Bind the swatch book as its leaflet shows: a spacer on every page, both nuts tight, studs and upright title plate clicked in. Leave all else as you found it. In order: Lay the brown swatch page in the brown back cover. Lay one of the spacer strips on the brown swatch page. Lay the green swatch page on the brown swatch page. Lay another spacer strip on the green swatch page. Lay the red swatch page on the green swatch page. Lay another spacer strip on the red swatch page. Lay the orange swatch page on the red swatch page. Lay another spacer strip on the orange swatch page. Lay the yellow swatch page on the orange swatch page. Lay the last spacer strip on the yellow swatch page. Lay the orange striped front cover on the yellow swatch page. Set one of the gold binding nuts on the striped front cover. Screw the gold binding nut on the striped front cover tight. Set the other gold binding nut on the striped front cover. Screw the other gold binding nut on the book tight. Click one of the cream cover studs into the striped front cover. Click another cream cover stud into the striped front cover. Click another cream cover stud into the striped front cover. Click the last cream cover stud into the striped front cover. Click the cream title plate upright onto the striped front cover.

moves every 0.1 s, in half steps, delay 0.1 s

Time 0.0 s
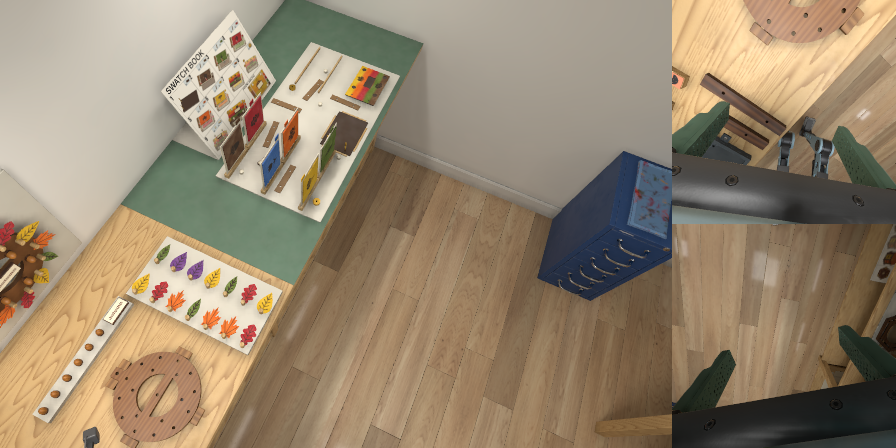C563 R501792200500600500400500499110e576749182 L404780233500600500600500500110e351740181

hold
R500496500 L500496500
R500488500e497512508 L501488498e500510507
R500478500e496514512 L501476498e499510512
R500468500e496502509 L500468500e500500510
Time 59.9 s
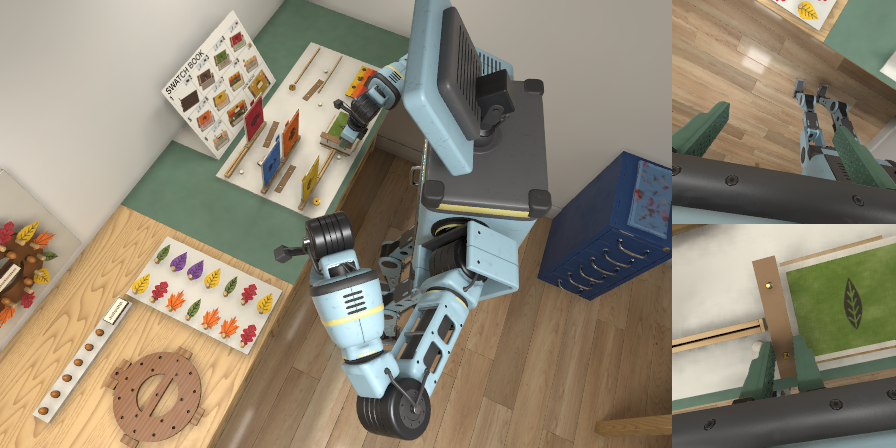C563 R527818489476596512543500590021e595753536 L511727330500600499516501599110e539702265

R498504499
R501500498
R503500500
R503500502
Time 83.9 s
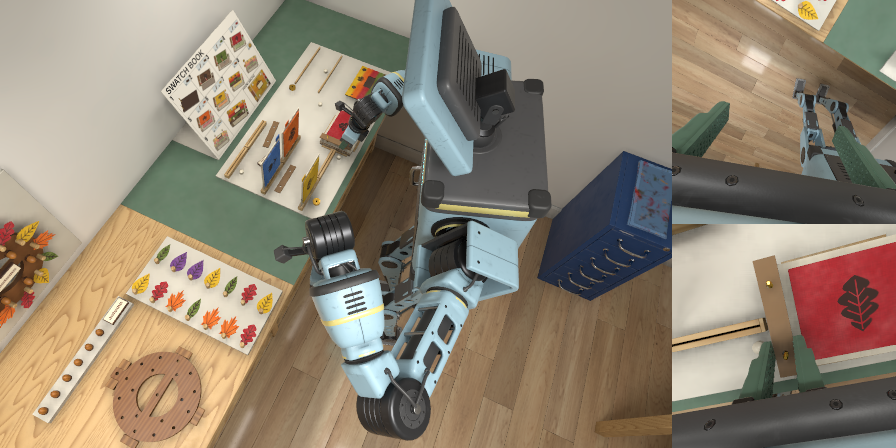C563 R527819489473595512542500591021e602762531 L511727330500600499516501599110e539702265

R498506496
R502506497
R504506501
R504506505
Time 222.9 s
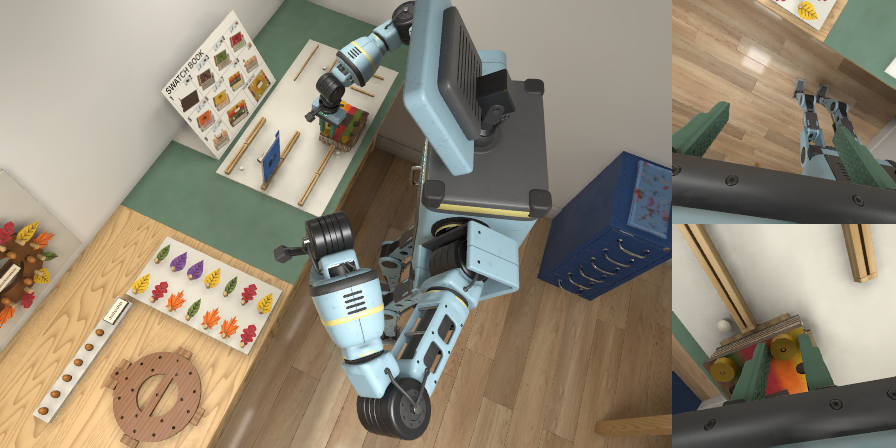C563 R512818500500600500418500557032e572731538 L511727330500600499516501599110e539702265

R500500500500474500500
R498500499500448500500
R497500500500418500500e493490500
R497500500500398500500
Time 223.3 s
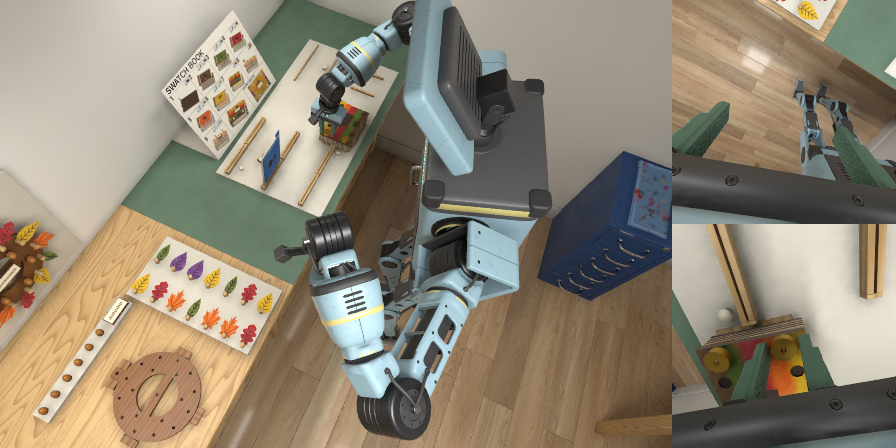C563 R512818500500600500406500533032e572731538 L511727330500600499516501599110e539702265

R499500502500388500500
R500500500500388500500
R498500499500388500500e494492498
R498500499500388500500
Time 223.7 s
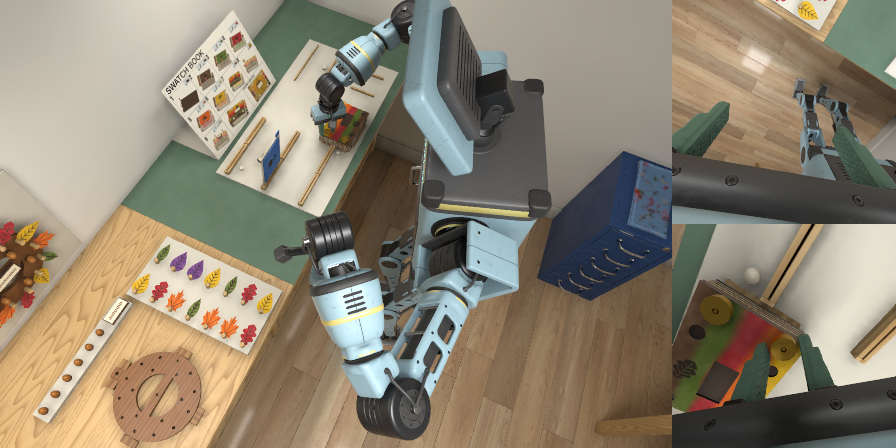C563 R512818500500600500411499454032e571729538 L511727330500600499516501599110e539702265

R498498499500386500500
R501502498501386498500
R500500497500386500500e491492498
R500500497500386500500
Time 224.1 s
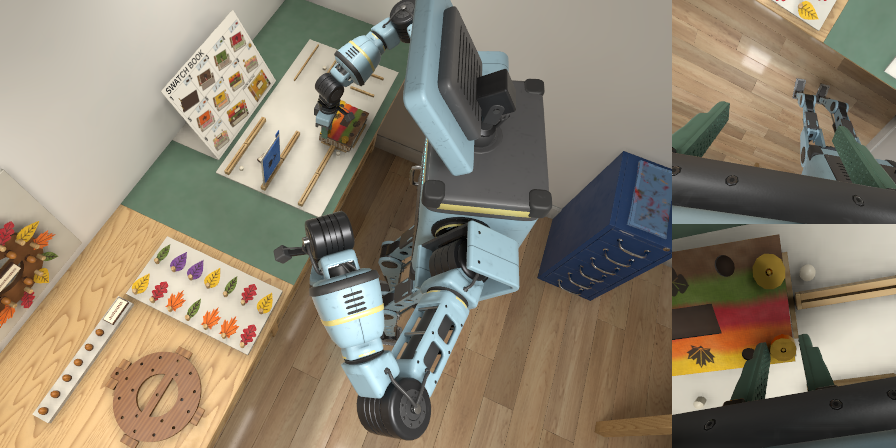C563 R511818500500600500486500401032e569728538 L511727330500600499516501599110e539702265

R500498497500388500500
R500500500500388500500
R500500500500386500500e494490498
R501500498500386500500
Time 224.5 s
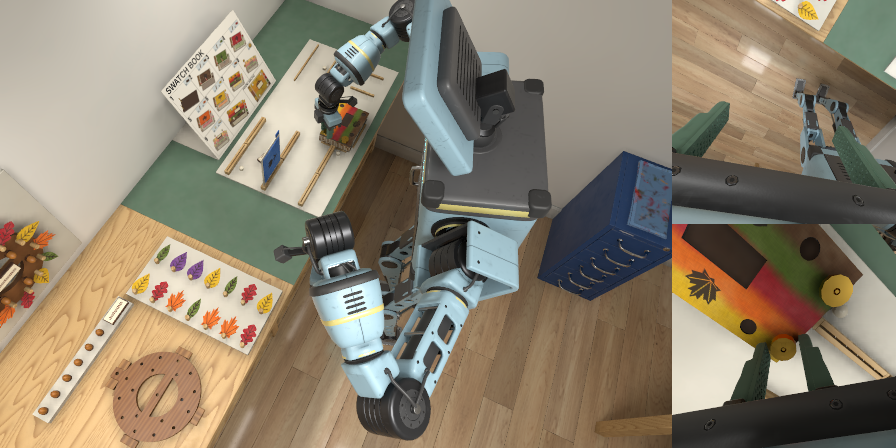C563 R512818500500600500564500423032e569726537 L511727330500600499516501599110e539702265

R501498498500388500500
R503502500500386500500
R502500501500388500500e496492499
R502500501500386500500
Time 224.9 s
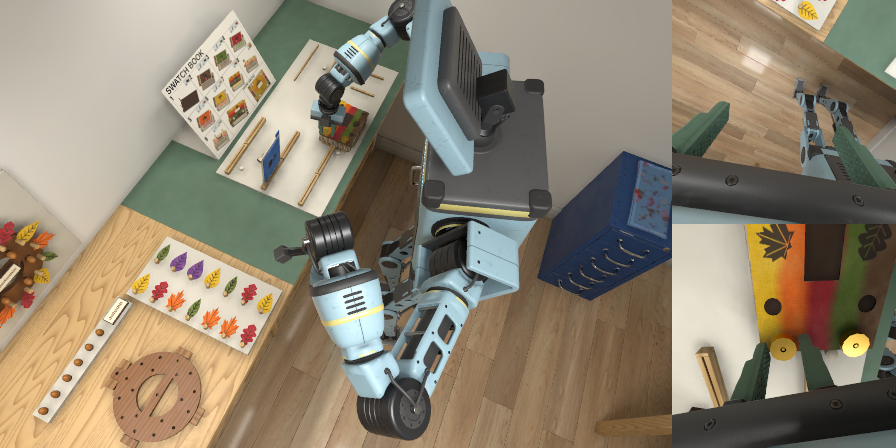C563 R512818499500600500599500486032e568726537 L511727330500600499516501599110e539702265

R501500498500386500500
R501500498500386500500e496492499
R502500501500386500500
R502500501500386500500
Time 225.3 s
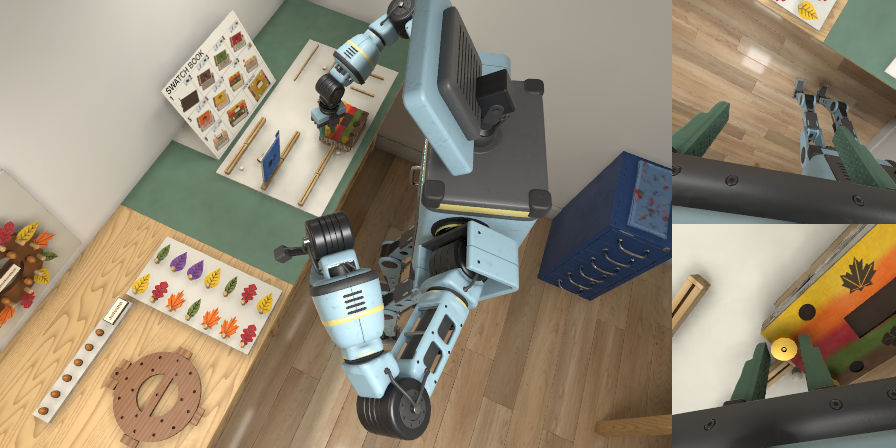C563 R512818499500600500576500565032e567724537 L511727330500600499516501599110e539702265

R502500501500388500500e498492499
R500500503500392500500
R499500502500408500500
R502502501500430500500
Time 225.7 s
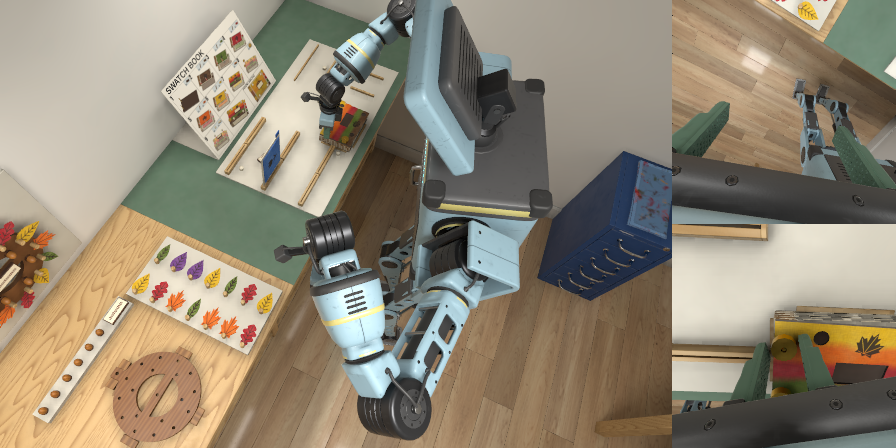C563 R512818500500600500506500600032e567723537 L511727330500600499516501599110e539702265

R500500500500462500500
R500498500500488500500
hold
hold
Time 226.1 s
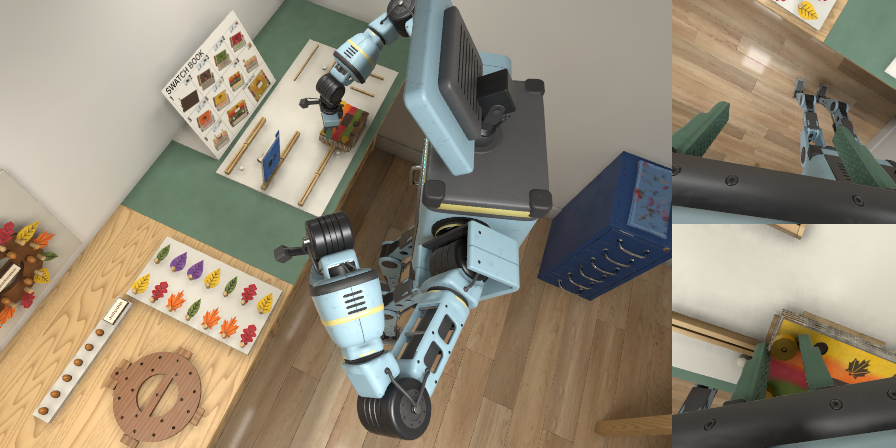C563 R512818500500600500482500598032e567723537 L511727330500600499516501599110e539702265

R500500500500500500468
hold
hold
hold
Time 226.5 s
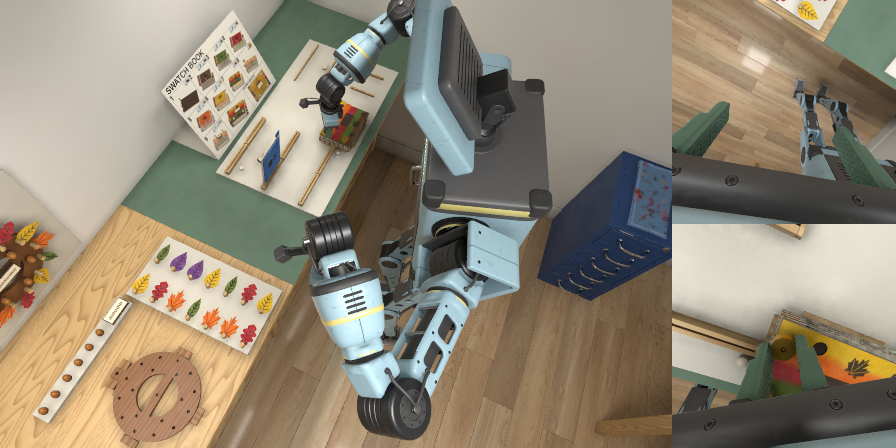C563 R512818500500600500482500598025e567723537 L511727330500600499516501599110e539702265

R500500500500506500500
R500500500500526500500
R500500500500552500500e499498502
R500500500500582500500
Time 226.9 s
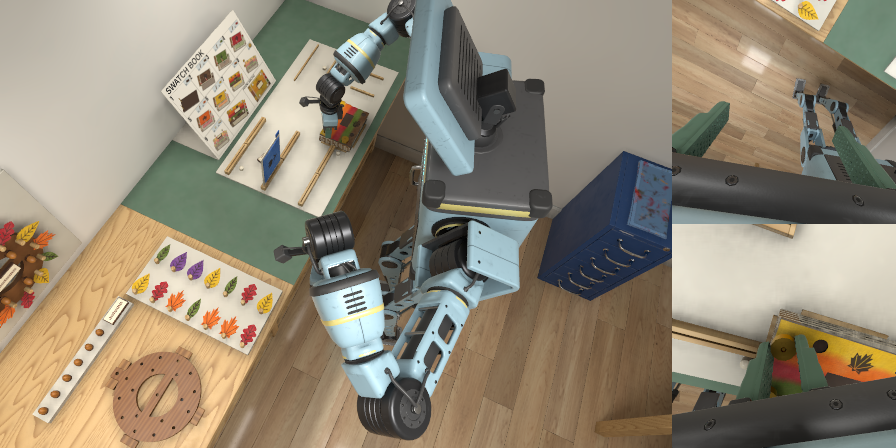C563 R512818500500600500495500600025e567723537 L511727330500600499516501599110e539702265

R498500499500602500500
R498500499500610500500e503504500
R498500499500614500500
R498500499500614500500
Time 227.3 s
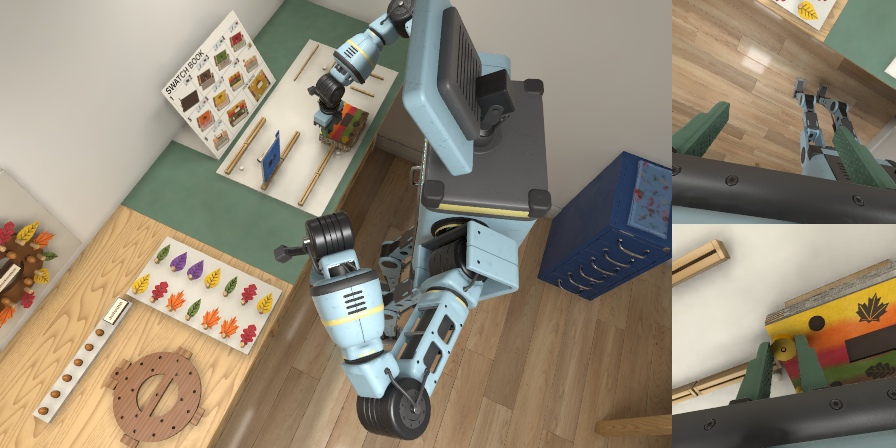C563 R512818500500600500564500577025e567724537 L511727330500600499516501599110e539702265

R498500499500612500500e502504501
R498500499500614500500
R498500499500614500500
R498500499500614500500e503504500
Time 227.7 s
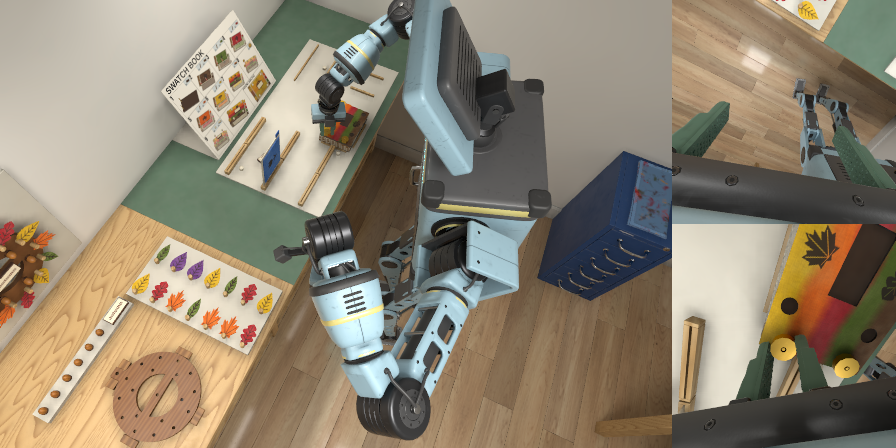C563 R512818499500600500600500503025e568725537 L511727330500600499516501599110e539702265

R499500502500612500500
R499500502500612500500
R499500502500614500500
R499500502500612500500e502502501
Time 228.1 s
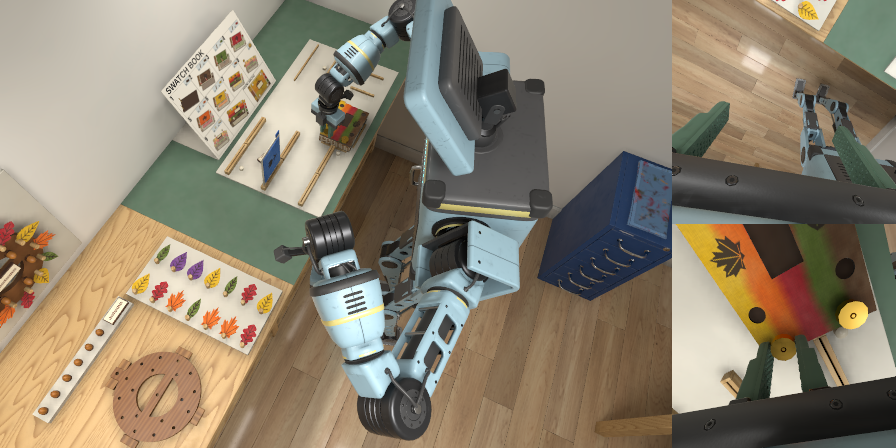C563 R512818500500600499569500428025e569726537 L511727330500600499516501599110e539702265

R499500502500612500500
R499500502500612500500
R500500503500614500500
R502500501500614500500e502502501
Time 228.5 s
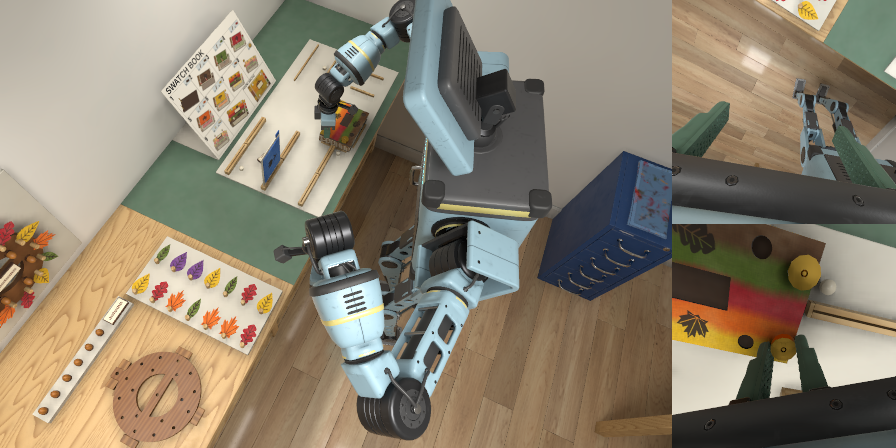C563 R511818500500600499493499400025e569727538 L511727330500600499516501599110e539702266

R502500501500614500500
R502500501500614500500
R502500501500614500500
R502500501500614500500e503502500
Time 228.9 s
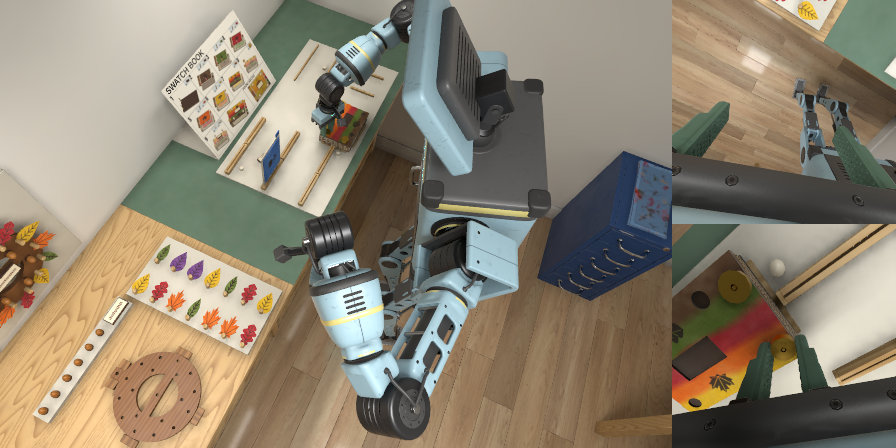C563 R512818500500600499421499439025e570729538 L511727330500600499516501599110e539702265

R502500501500612500500
R502500501500614500500
R503500500500610500500
R501500498500594500500e500502500
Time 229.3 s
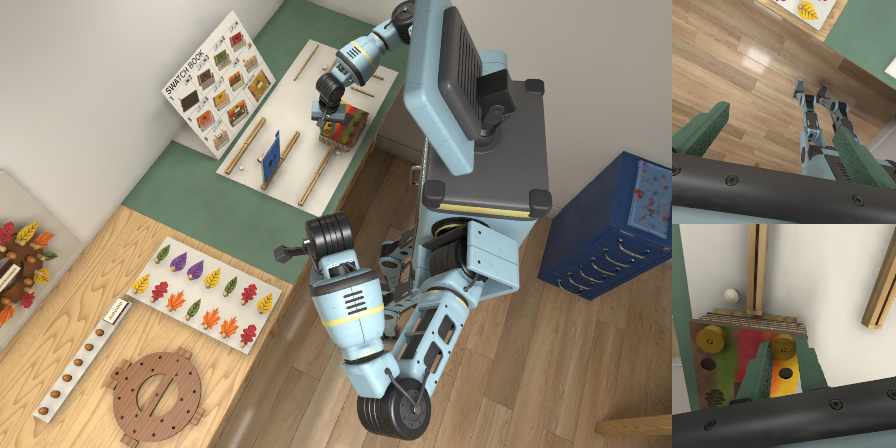C563 R512818500499600500402499517025e571730538 L511727330500600499516501599110e539702265

R500500500500568500500
R500500500500538500500
hold
hold
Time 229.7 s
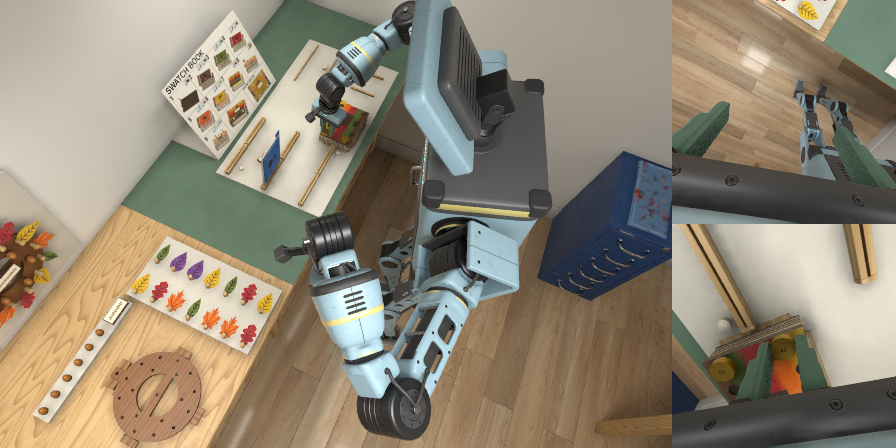C563 R512818500500600500417500556025e572730538 L511727330500600499516501599110e539702265

hold
R500500500500500500510
R500500500500500500507
hold
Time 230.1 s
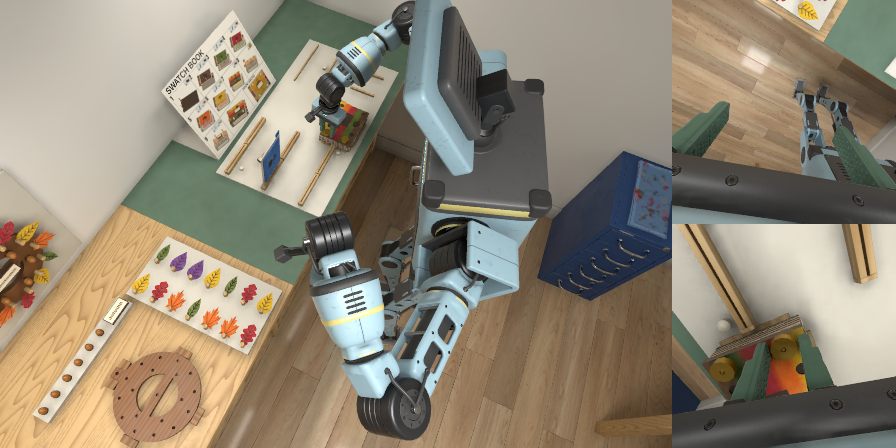C563 R512818500500600500418500557035e572730538 L511727330500600499516501599110e539702265

hold
R500500500500486500500
R500500500500462500500
R500500500500432500500
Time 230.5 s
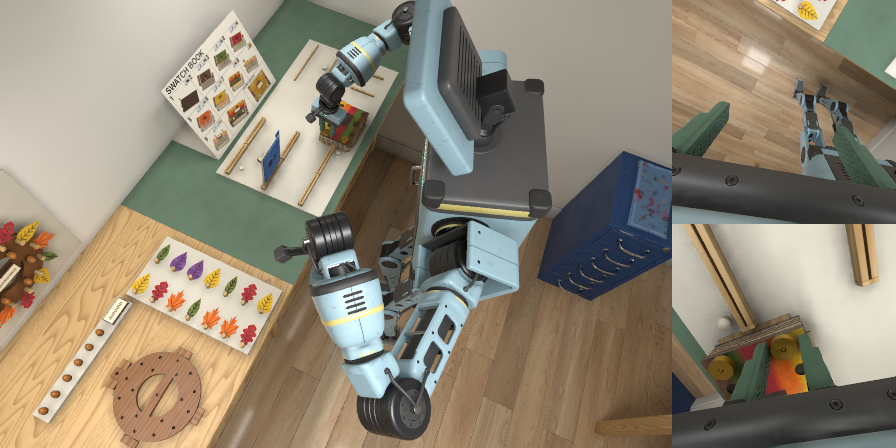C563 R512818500500600500414500550032e572730538 L511727330500600499516501599110e539702265

R497500500500406500500e496492499
R497500500500392500500
R497500500500388500500
R500502500500386500500e493494500
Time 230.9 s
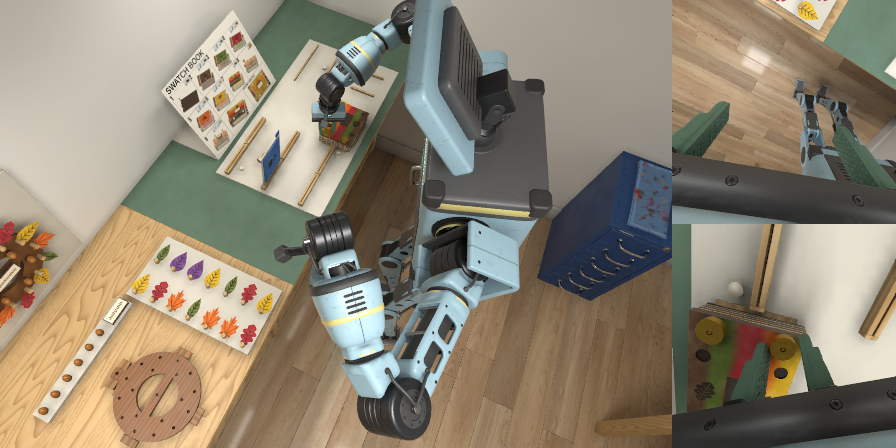C563 R512818500499600500401499483032e571729538 L511727330500600499516501599110e539702265

R498500499500386500500
R498500499500386500500
R498498499500386500500
R501500498501386498500e492492497
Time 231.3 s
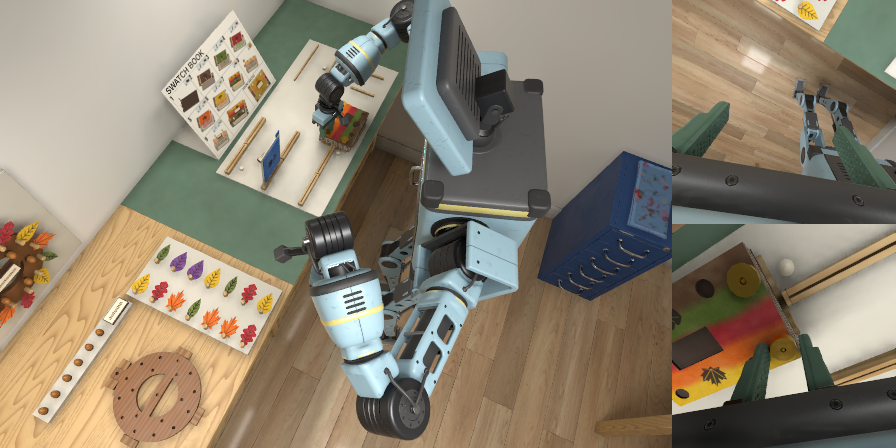C563 R511818500499600499456499410032e570728538 L511727330500600499516501599110e539702265

R501500498501388498500
R498500499500388500500
R500502497500386500500e496494499
R500500497500386500500
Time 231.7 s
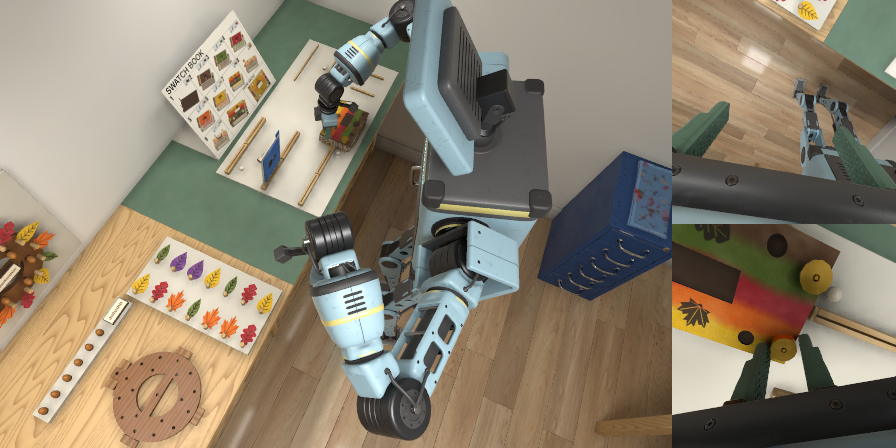C563 R512818500500600500528500404032e569727537 L511727330500600499516501599110e539702265

R501498498500388500500
R503500500500386500500e496492499
R503500500500388500500
R501500498500388500500
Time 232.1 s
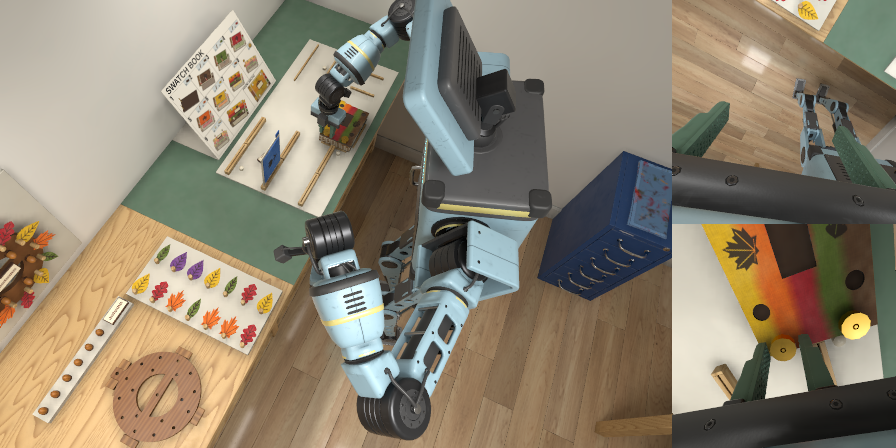C563 R512818500500600500590500457032e568726537 L511727330500600499516501599110e539702265

R502500501500388500500
R502500501500388500500e496490499
R502500501500386500500
R500500500500386500500
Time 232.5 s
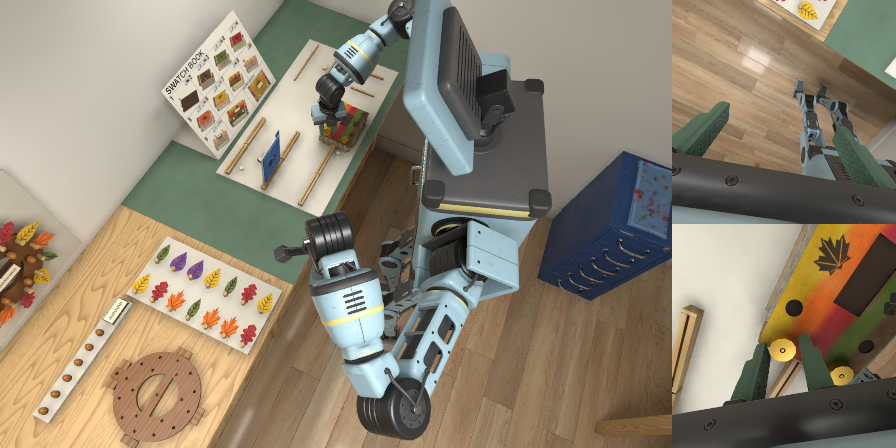C563 R512818500500600500593500537032e568725537 L511727330500600499516501599110e539702265

R502500501500386500500
R502500501500386500500e496490499
R502500501500386500500
R500500500500398500500
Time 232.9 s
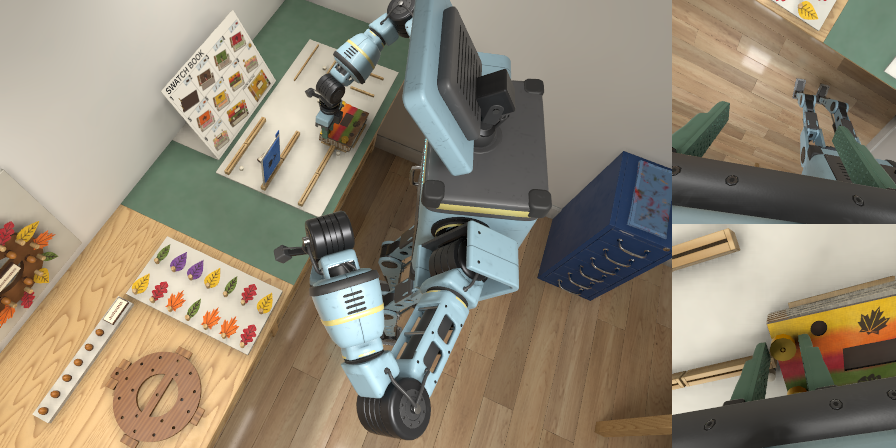C563 R512818500500600500523500597032e567723537 L511727330500600499516501599110e539702265

R499500502500418500500
R499500502500446500500
R500500500500476500500
hold
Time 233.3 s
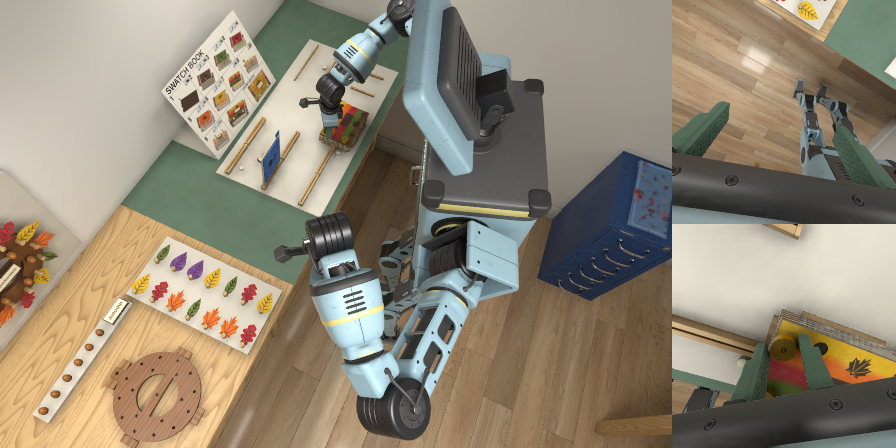C563 R512818500500600500481500598032e567723537 L511727330500600499516501599110e539702265

hold
R500500500500502500468
hold
hold
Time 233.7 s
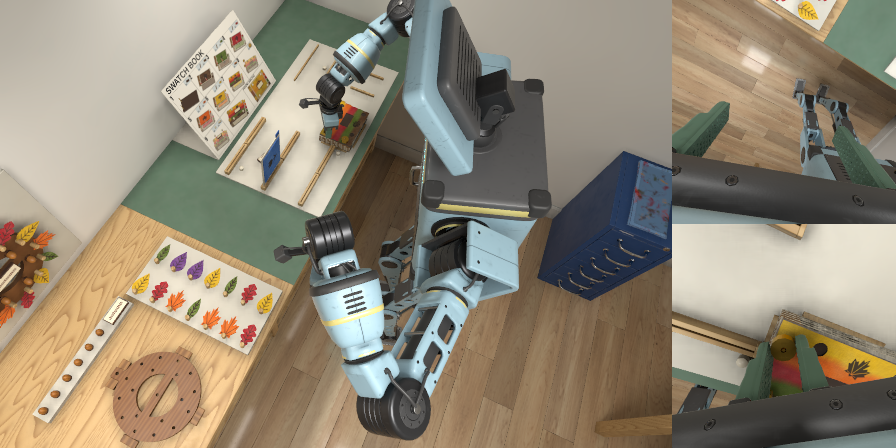C563 R512818500500600500482500598025e567723537 L511727330500600499516501599110e539702265

hold
R500500500500504500500
R500500500500526500500
R500500500500552500500e500498500
R500500500500580500500
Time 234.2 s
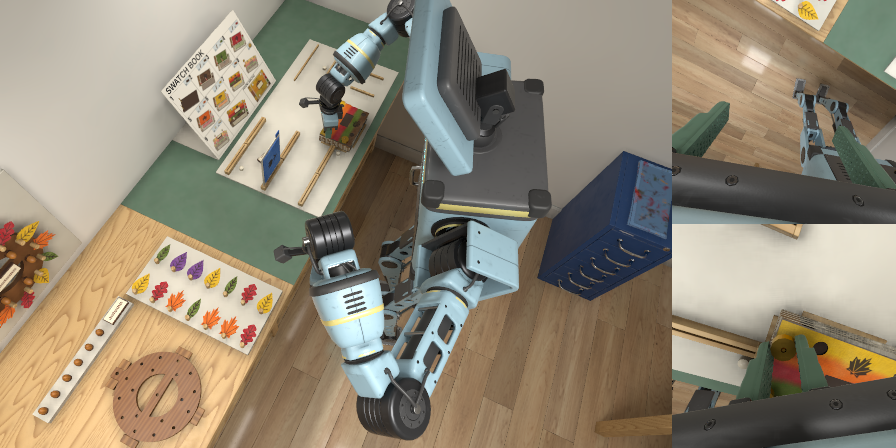C563 R512818500500600500489500599025e567723537 L511727330500600499516501599110e539702265

R498500499500602500500
R498500499500612500500e502504501
R498500499500614500500
R498500499500612500500
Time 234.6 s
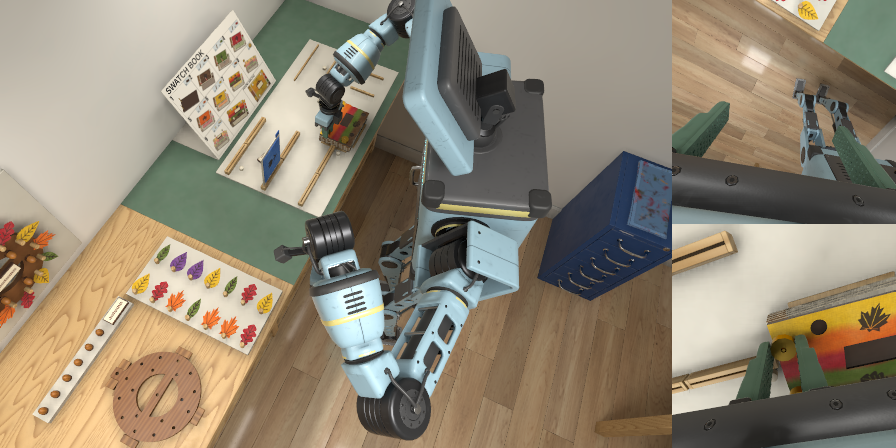C563 R512818500500600500556500583025e567724537 L511727330500600499516501599110e539702265

R498500499500614500500e503504500
R498500499500614500500
R498500499500612500500
R498500499500612500500e502504501
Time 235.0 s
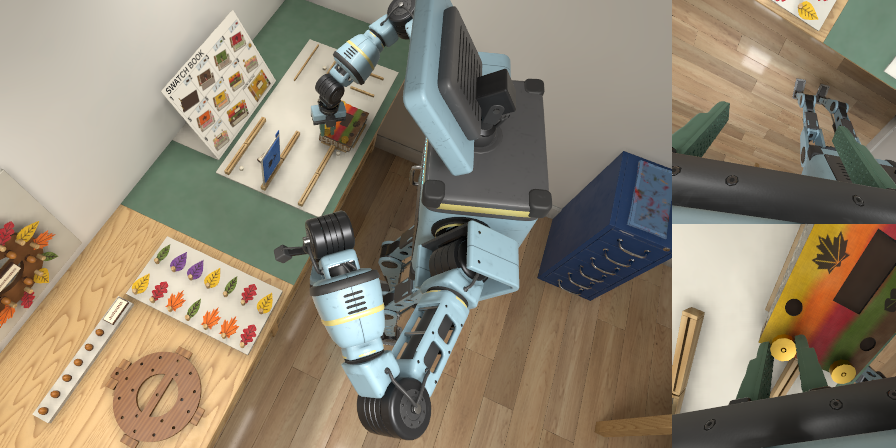C563 R512818499500600500599500514025e568725537 L511727330500600499516501599110e539702265

R499500502500614500500
R499500502500614500500
R499500502500614500500
R499500502500614500500e502502501
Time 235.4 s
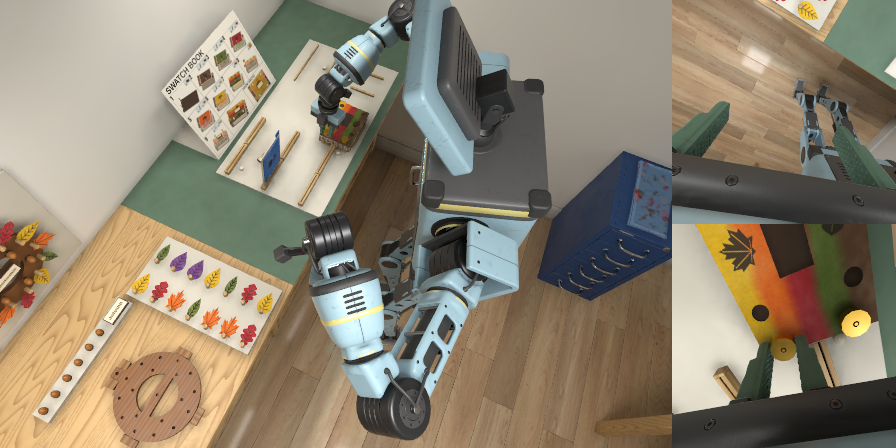C563 R512818500500600500577500436025e568726537 L511727330500600499516501599110e539702265

R499498502500612500500
R499498502500614500500
R500498503500614500500
R502500501500614500500e503502500
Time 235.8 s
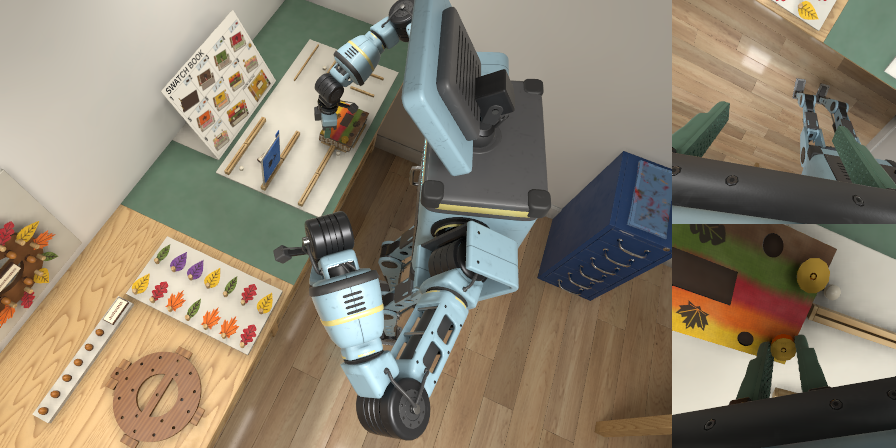C563 R511818500500600499504499400024e569728538 L511727330500600499516501599110e539702265

R502500501500614500500
R502500501500614500500
R502500501500614500500
R502500501500614500500e503502502
